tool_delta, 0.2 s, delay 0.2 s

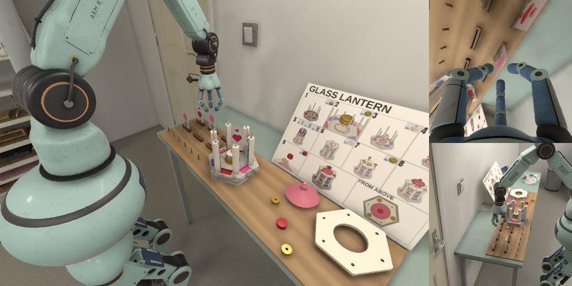R -43 376 799, 0 100 0, 82 0 58, 30, tips 0 -23 147, 20 12 146, -20 12 146. Base. Camera 513, -4 58 81, 100 7 0

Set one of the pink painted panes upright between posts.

R500500506500500500499t500500500i500500500m500500500
